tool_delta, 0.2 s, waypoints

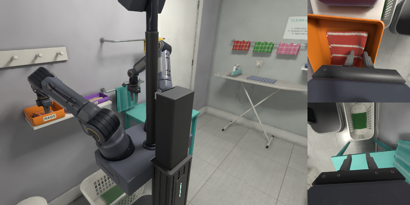R -152 545 1287, 0 100 0, -71 0 71, 44. L -685 529 1001, -9 99 8, 73 12 -68, 28. Base. Camera 796, 0 40 92, 100 -1 0

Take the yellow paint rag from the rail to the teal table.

R500500500 L500499495500500500500 B500500500
